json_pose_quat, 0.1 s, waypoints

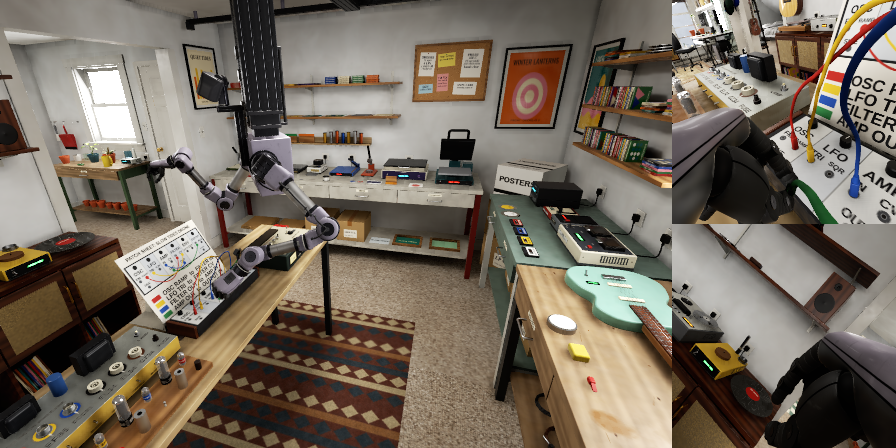R 563 -397 1259, 44 -21 -87, 83 -27 48, 7, tips 15 31 124, 22 62 125, 5 44 74, -11 40 66, -27 38 60. L 301 339 921, 27 -36 -89, -86 -51 -5, 0, tips 9 -39 124, 21 -53 125, 5 -45 63, -12 -43 56, -28 -40 51. Base. Camera 221 1545 1678, -31 -87 -38, -94 35 -3
{"right": {"position": [0.563, -0.397, 1.259], "rotation": [0.219, 0.788, 0.562, 0.123], "gripper": 0.007, "thumb": [0.015, 0.031, 0.124], "index": [0.022, 0.062, 0.125], "middle": [0.005, 0.044, 0.074], "ring": [-0.011, 0.040, 0.066], "little": [-0.027, 0.038, 0.060]}, "left": {"position": [0.301, 0.339, 0.921], "rotation": [0.092, 0.843, -0.486, 0.211], "gripper": 0.000, "thumb": [0.009, -0.039, 0.124], "index": [0.021, -0.053, 0.125], "middle": [0.005, -0.045, 0.063], "ring": [-0.012, -0.043, 0.056], "little": [-0.028, -0.040, 0.051]}, "base": [0.000, 0.000, 0.000]}

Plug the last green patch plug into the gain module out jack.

{"right": {"rotation": [0.215, 0.789, 0.561, 0.124], "ring": [-0.011, 0.041, 0.066], "little": [-0.027, 0.038, 0.059]}, "left": {"position": [0.289, 0.315, 0.921], "rotation": [0.204, 0.856, -0.418, 0.225], "thumb": [0.019, -0.062, 0.115], "index": [0.019, -0.031, 0.114], "ring": [-0.012, -0.042, 0.057]}}
